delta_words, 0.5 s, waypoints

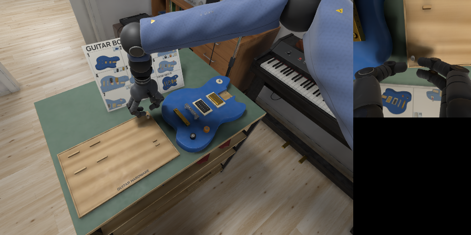R -99 643 505, 1 100 -1, -87 0 -49, 21, tips 0 -23 159, 15 21 160, -15 21 160. Base. Camera 699, 4 81 59, 100 -5 0

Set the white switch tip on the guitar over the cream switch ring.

R left 2 down 2 away 2 tipaway 0 open 1t500500500i500499500m500500500 B500500500
